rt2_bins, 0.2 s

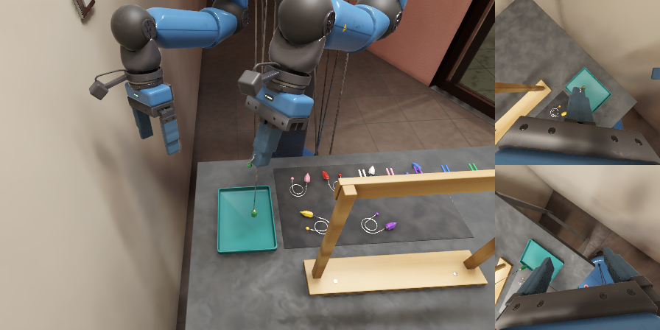R 399 -368 166, 26 0 -96, -67 -72 -19, 94. L 525 -151 237, 35 -28 -89, -78 -62 -11, 0. Camera 868 -169 617, -65 -1 -76, 1 100 -3

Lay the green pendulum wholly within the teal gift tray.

0 128 128 128 128 128 128 0 128 111 128 129 128 121 255
